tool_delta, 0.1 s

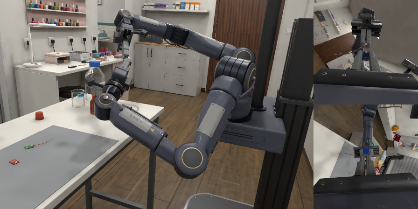R -114 126 986, 15 58 -80, 26 -80 -53, 4. L -106 154 945, 20 -50 85, 27 -80 -53, 17. Camera 412, 2 31 95, 100 -5 0

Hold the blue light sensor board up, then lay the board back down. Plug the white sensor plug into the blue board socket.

R500500500500500500497 L500500500500500500484
